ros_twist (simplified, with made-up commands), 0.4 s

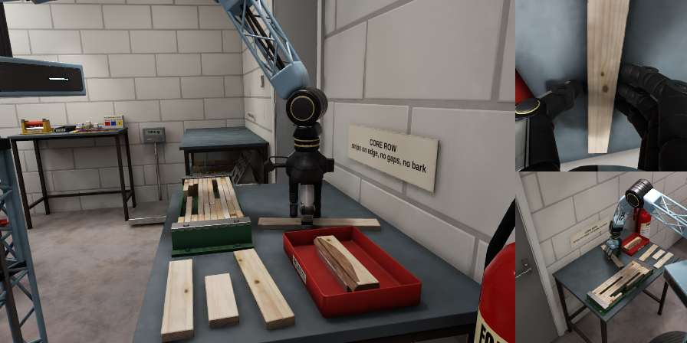R 745 286 29, -2 8 -100, -18 98 8, 53, tips 0 -40 176, 30 36 178, 0 36 178, -30 36 178. Camera 855 -524 336, -27 94 -22, 96 27 -3

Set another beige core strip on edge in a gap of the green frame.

twist: {linear: {x: 0.056, y: 0.010, z: -0.011}, angular: {x: 0.04, y: 0.01, z: 0.01}}
gripper: {position: 0.051}
thumb: {thumb_x: 0.000, thumb_y: 0.004, thumb_z: 0.000}
index: {index_x: 0.000, index_y: 0.000, index_z: 0.000}
middle: {middle_x: 0.000, middle_y: 0.000, middle_z: 0.000}
ring: {ring_x: 0.000, ring_y: 0.000, ring_z: 0.000}
